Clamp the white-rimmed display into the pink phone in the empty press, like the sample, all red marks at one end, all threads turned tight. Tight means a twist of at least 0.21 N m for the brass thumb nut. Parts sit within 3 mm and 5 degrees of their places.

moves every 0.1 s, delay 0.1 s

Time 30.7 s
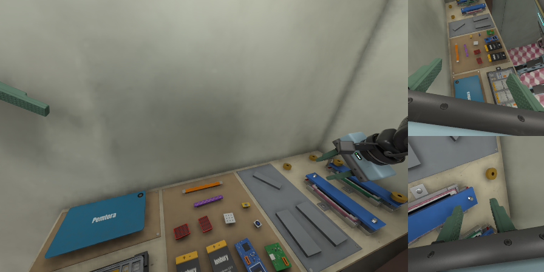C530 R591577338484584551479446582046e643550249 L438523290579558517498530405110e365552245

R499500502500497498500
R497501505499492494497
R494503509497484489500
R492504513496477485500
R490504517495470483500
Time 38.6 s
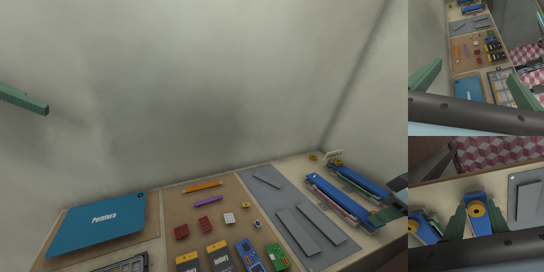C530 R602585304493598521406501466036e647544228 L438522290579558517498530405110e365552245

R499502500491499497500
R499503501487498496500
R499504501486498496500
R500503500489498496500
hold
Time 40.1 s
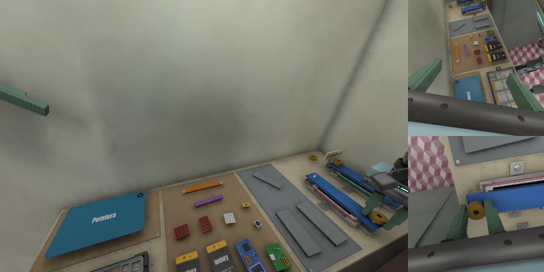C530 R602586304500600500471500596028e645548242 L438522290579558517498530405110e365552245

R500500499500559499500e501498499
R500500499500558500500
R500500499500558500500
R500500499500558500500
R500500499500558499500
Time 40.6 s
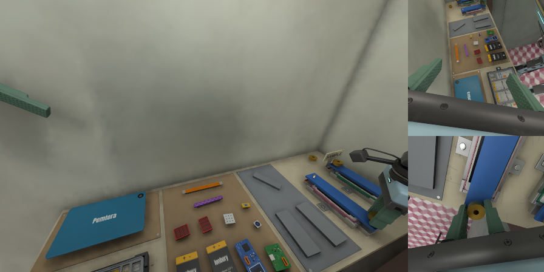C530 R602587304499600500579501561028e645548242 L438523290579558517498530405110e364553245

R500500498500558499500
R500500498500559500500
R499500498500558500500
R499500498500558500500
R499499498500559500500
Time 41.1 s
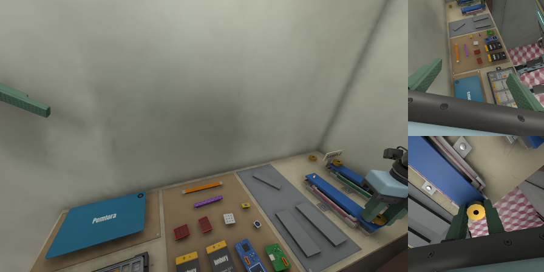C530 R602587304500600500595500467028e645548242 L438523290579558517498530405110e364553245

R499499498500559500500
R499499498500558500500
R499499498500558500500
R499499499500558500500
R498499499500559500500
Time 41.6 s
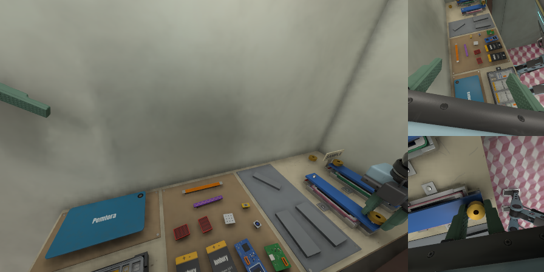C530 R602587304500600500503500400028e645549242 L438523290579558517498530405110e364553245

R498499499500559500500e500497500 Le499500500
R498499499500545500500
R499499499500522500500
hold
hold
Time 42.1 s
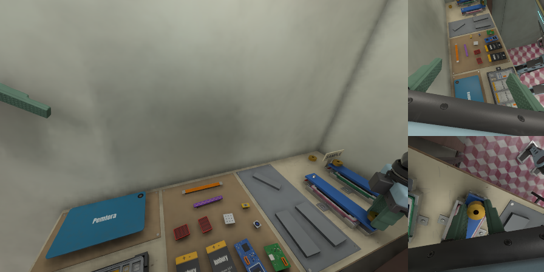C530 R602588304500600500443500418028e645548242 L438523290579558517498530405110e364553245

R499499500500475500510
R499499500500450500507
R499499500500440500500
R499500500500440500500
R500501500499441500500
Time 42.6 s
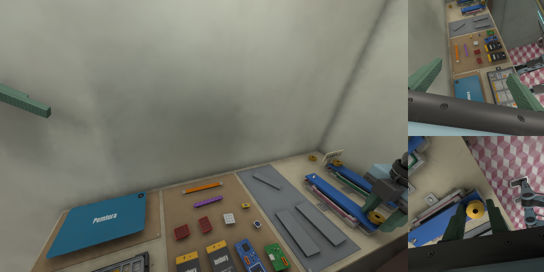C530 R602587304500600500509500400035e645548242 L438523290579558517498530405110e364553245

R500500500499441500500
R500500500500441501500
R500500500500441501500
R500500500500441500500
R500500500500441500500
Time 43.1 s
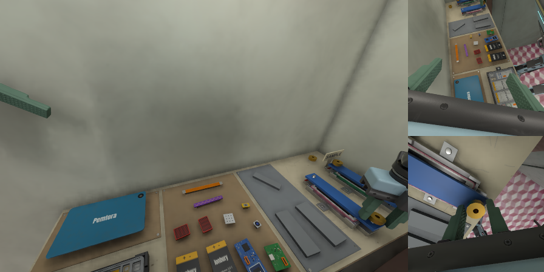C530 R602587304500600500597500474035e645549242 L438523290579558517498530405110e364553245

R500500500500441500500
R500500500500442500500
R500500500500441500500
R500500500499441500500
R500500500499441500500
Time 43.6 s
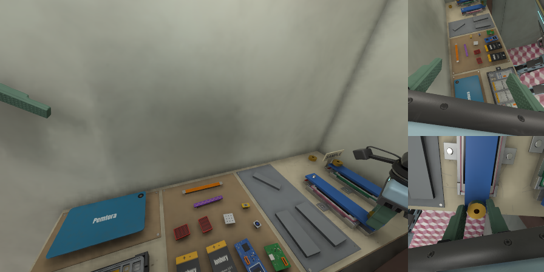C530 R602587304500600500574500567035e645549242 L438523290579558517498530405110e364553245

R500500500500441500500
R500500500500441501500
R500500500500441500500
R500500500500441500500
R500500500499441500500e500497500 Le499500500
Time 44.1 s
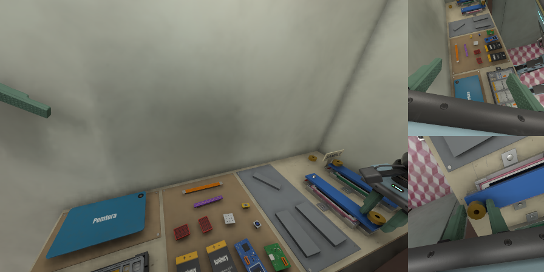C530 R602587304500600500463500593035e645549242 L438523290579558517498530405110e364553245

R500500500499441500500
R500499500500441500500
R500500500500441500500
R500500500500441500500
R500500500499442500500
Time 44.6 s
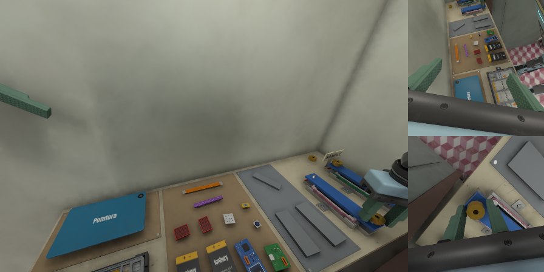C530 R602587304500600500402500519035e645549242 L438524290579558517498530405110e364553245

R500500500499446500500
R500500500500465500500
R500500500500491500488
R500500500500523500500
R499500500500547500500
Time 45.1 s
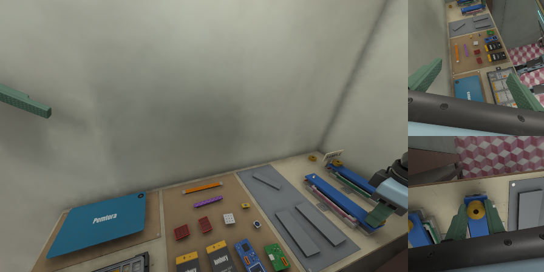C530 R602587304500600500407500463028e645549242 L438524290579558517498530405110e364553245

R499500500500557500500
R499500500500559500492
R499500500500559500500
R499500500501559500500
R500500500501559500500
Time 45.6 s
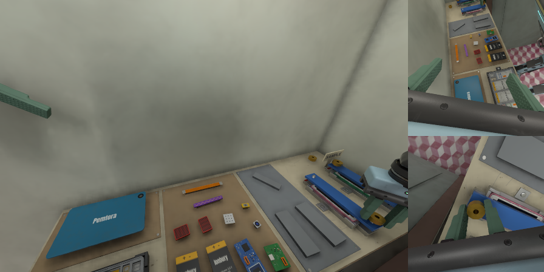C530 R602588304500600500430500572028e645549242 L438524290579558517498530405110e364553245

R500500499501559500500
R500500499500559500500
R500500499500559500500
R500500499500559500500
R500500499500559500500
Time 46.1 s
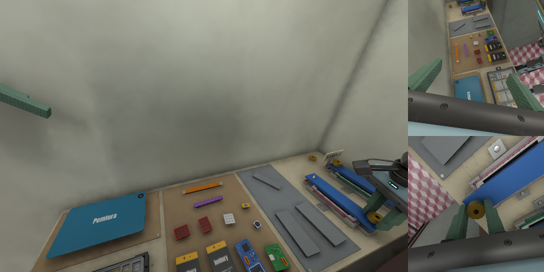C530 R602588304500600500522500597028e645549242 L438524290579558517498530405110e364553245

R500500499500559500500
R500500499500559499500e500496499 Le499500500
R500500499500559499500
R500500499500559500500
R500500499500559500500
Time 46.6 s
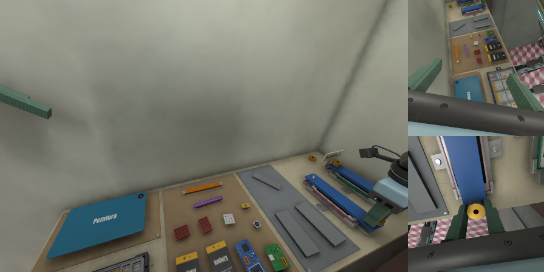C530 R602588305500600500599501513028e645549242 L438524290579558517498530405110e364553245

R499500499500559499500
R499499499500559499500
R499499499500559500500
R499499499500559500500
R499499499500559500500
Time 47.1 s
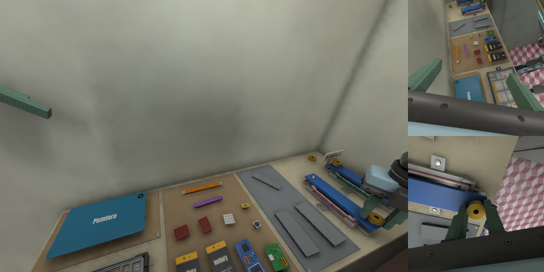C530 R602588305500600500556500417028e645549242 L438524290579558517498530405110e364553245

R499499499500559500500
R499499499500559500500
R499499499500559499500
R499499499500555499500
R499499499500534500500
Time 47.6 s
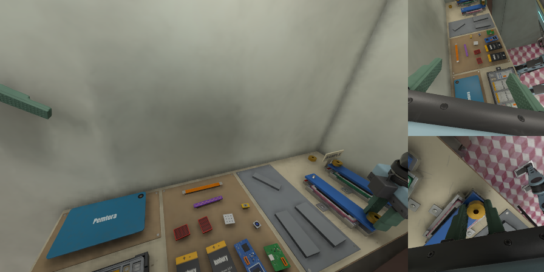C530 R602588304500600500461500408028e645549242 L438524290579558517498530405110e364553245

R499499499500513500500
hold
hold
R500500500500500500500
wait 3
R499499499500478500510
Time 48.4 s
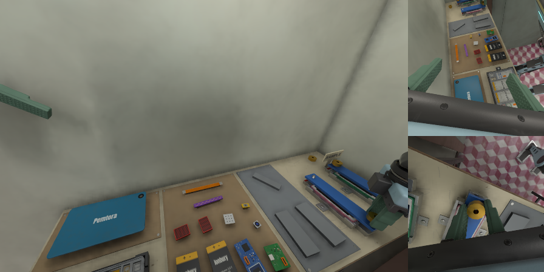C530 R602588305500600500442500418028e645549242 L438524290579558517498530405110e364553245

R499499499500456501507
R499499499500446501500
R500500500500443500500
R500500500500442500500
R500500500500442500500
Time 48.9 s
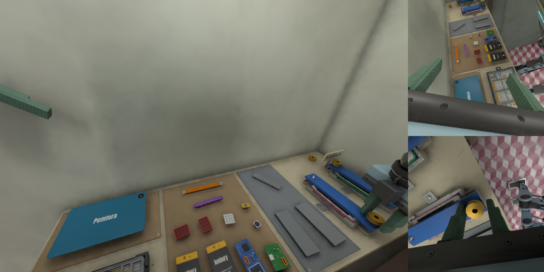C530 R602588304500600500513500401035e645549242 L438524290579558517498530405110e364553245

R500500500500441500500
R500500500500441500500
R500500500500441500500
R500500500500441500500
R500500500499441500500
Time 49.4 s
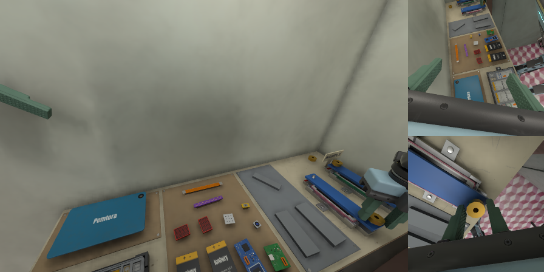C530 R602588304500600500594500467035e645549242 L438524290579558517498530405110e364553245

R500500500499441500500
R500500500500441501500
R500500500500441501500
R500500500500441500500
R500500500500441500500
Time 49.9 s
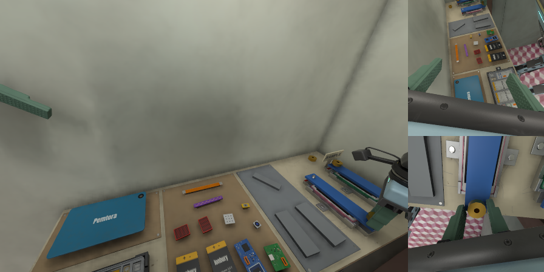C530 R602588304500600500563500577035e645550242 L438524290579558517498530405110e364553245

R500500500500441500500
R500500500500441500500
R500500500499441500500
R500500500499442500500e501498500
R500500500500441500500
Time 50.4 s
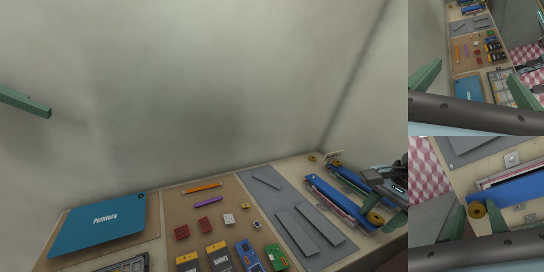C530 R602588304500600500469500595035e645550242 L438524290579558517498530405110e364553245

R500499500500441500500
R500500500499441500500
R500500500499441500500
R500501500500441501500
R500500500500442501500
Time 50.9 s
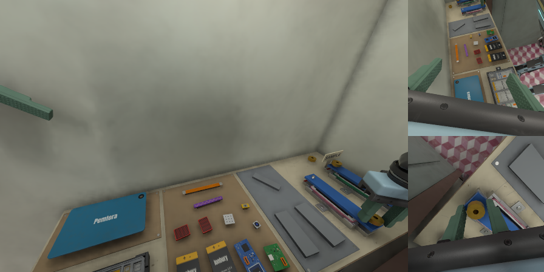C530 R602588304500600500401500515035e645550242 L438525291579558517498530405110e364554245

R500500500500459500500
R500500500500483500487
R500500500500514500500
R499500500500541500500
R499500499500555500500
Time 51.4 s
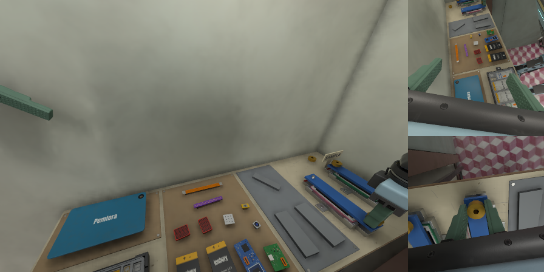C530 R602588304500600500406500466028e645550242 L438524291579558517498530405110e364554245

R499500500500559500500
R500500499500560500492
R500500499500559500500
R500500499500559500500
R500499499500559500500
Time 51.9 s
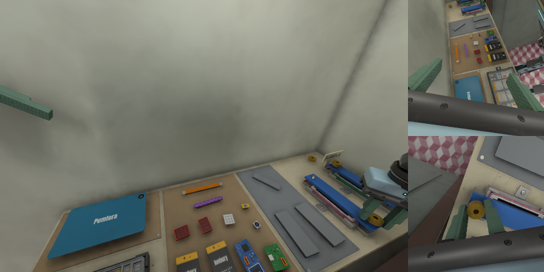C530 R602589304500600500433500574028e645550242 L438524291579558517498530405110e364554245

R500499499500559500500
R500499499500559500500
R500499499500559499500e500497500 Le499500500
R500499499500559499500
R500499499500559500500
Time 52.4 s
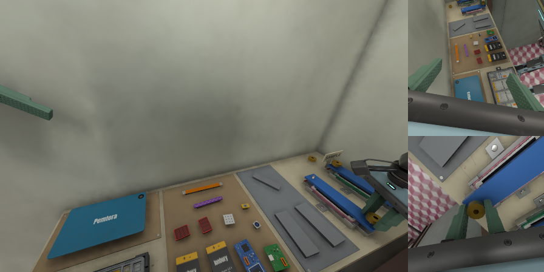C530 R602588305500600500527500596028e645550242 L438524291579558517498530405110e364553245

R500499498500560500500
R500499498500559500500
R500499498500559500500
R500499498500559500500
R500499498500559500500
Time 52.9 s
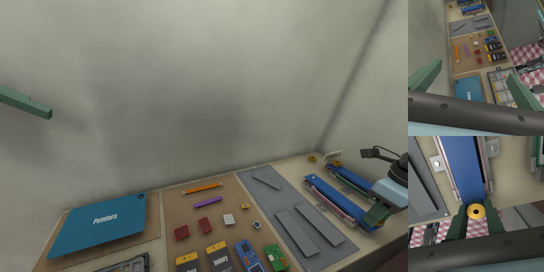C530 R602588305500600500598500519028e645550242 L438524291579558517498530405110e364553245

R499499498500559500500
R499499499500559500500
R500499499500559500500
R500499499500559500500
R500499499500560500500
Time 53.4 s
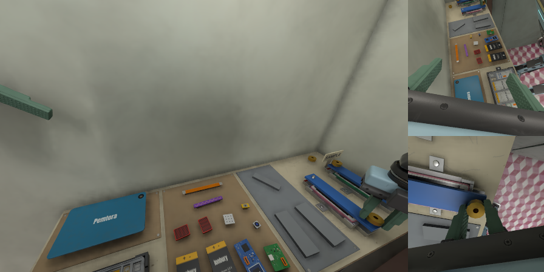C530 R602588304500600500561501421028e645550242 L438524291579558517498530405110e364553245

R500499499500560500500
R500499499500559500504
R500499499500558500500
R500499499500542500500
R500499498500518500500
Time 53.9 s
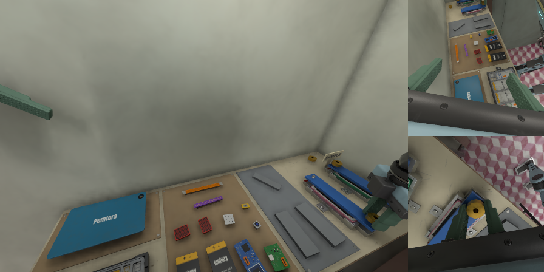C530 R602589305500600500457500410028e645550242 L438524291579558517498530405110e364553245

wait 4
R500500499500500500500
hold
hold
hold
R500500500500500500500
hold
hold
hold
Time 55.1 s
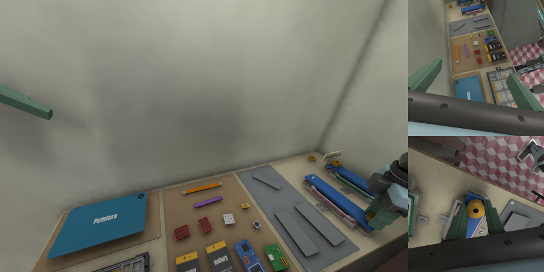C530 R602589305499600500442500418028e645550242 L438524291579558517498530405110e364553245

R500499499500477500510
R500499498500454500507
R500499498500445499500
R500499500500443500500
R500500501499441500500
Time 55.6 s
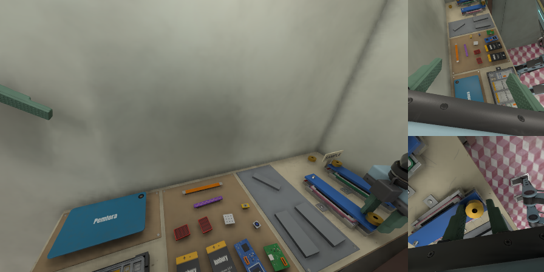C530 R602588304500600500504500400035e645550242 L438524291579558517498530405110e364553245

R500500500499441500500
R500500500500441500500
R500500500500441500500
R500500500500441500500
R500500500500441501500
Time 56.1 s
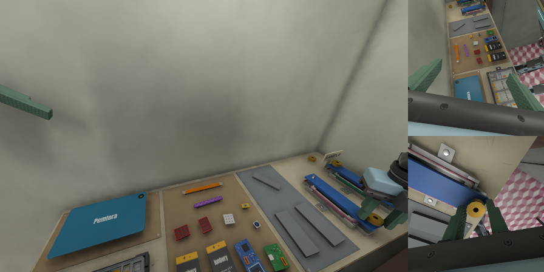C530 R602588304500600500591500459035e645551243 L438524291579558517498530405110e364553245

R500500500500441501500
R500500500500441500500
R500500500500441500500
R500500500500441500500
R500500500500441500500
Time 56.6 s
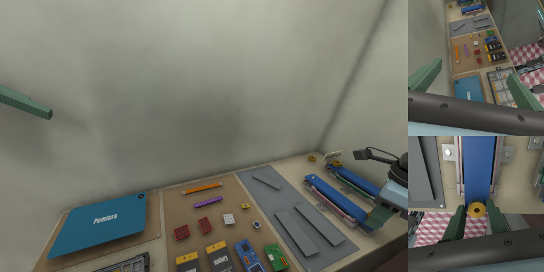C530 R602588304500600500570500572035e645551242 L438524291579558517498530405110e364553245

R500500500500441500500
R500500500499441500500
R500500500499441500500e501497501
R500500500500442500500
R501499500500441501500
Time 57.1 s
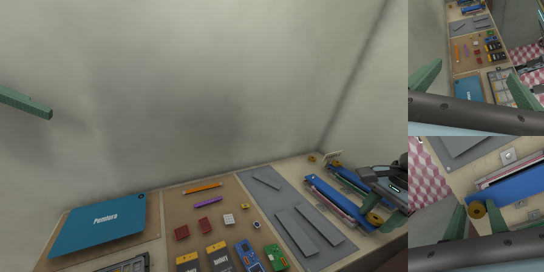C530 R602588304500600500478500598035e645551243 L438524291579558517498530405110e364553245

R500500500499441500500
R500500500500441500500
R500501500500441500500
R500500500500441500500
R500500500499441500500
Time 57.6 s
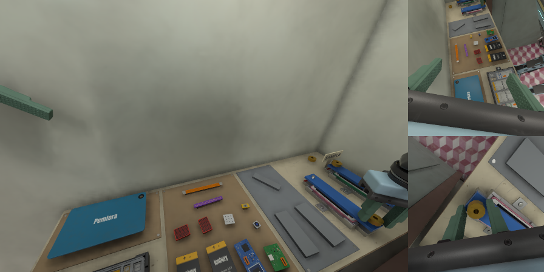C530 R602588304500600500403500524035e645550242 L438524291579558517498530405110e364553245

R500500500499443500500
R500500500500461500500
R500500500500486500488
R500500500500517500500
R499500500500543500500
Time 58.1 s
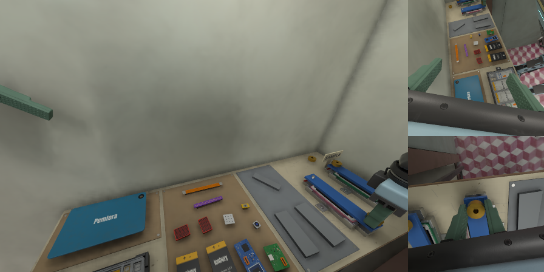C530 R602588305500600500408500461028e645551243 L438524291579558517498530405110e364553245

R499500500500556500500
R499500500501559500492
R499500500501559500500
R500500500500559500500
R500500500500559500500
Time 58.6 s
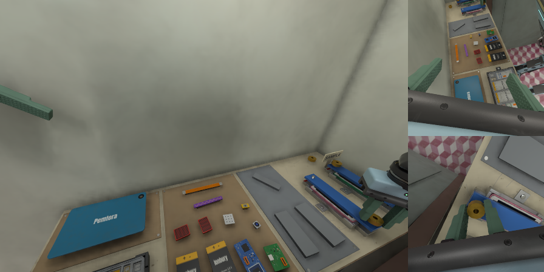C530 R602588305500600500420500560028e645551243 L438524291579558517498530405110e364553245

R500500499500559500500
R500500499501559500500
R500500499501559500500
R500500499500559500500
R500500499500559500500
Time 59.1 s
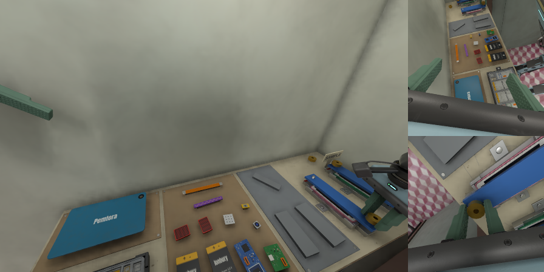C530 R602589305499600500518500598028e645551242 L438524291579558517498530405110e364553245

R500500499500559499500
R500499498500559499504
R500499498500559500500e502496498
R500499498500559500500
R500499498500559500500
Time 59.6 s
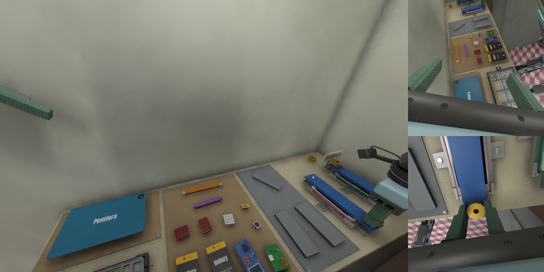C530 R602588305500600500596500528028e645551242 L438524291579558517498530405110e364553245

R500499498500559500500
R499499498500559500500
R499499498500559500500
R499499498499559500500
R499499498499559500500
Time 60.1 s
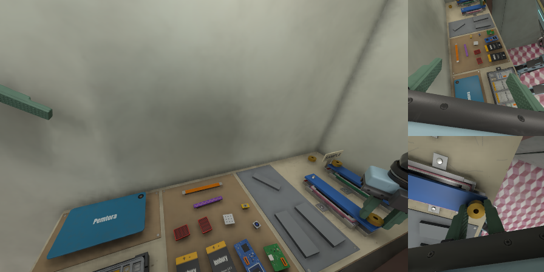C530 R602588305500600500559500419028e645551242 L438524291579558517498530405110e364553245

R499499498500559500500
R499499498500559500500
R499499499500559500500
R498499499500557500500
R499499499500539500500
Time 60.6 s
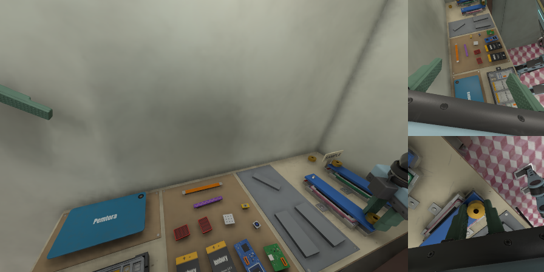C530 R602588305500600500464500407028e645551242 L438524291579558517498530405110e364553245

R499499499500516500500
hold
hold
R499499499500476500510
R499499499500453500507e501497500
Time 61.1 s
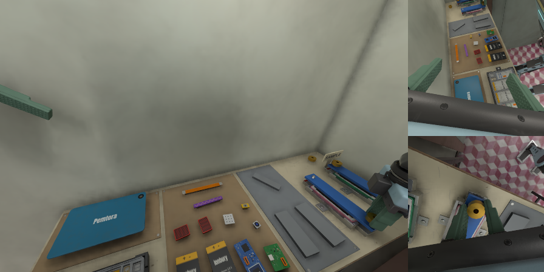C530 R602589304500600500446500416028e645551242 L438524291579558517498530405110e364553245

R499499499500444500500
R500499500500444500500
R500501500499444500500
R500500500499444500500
R500500500500445500500
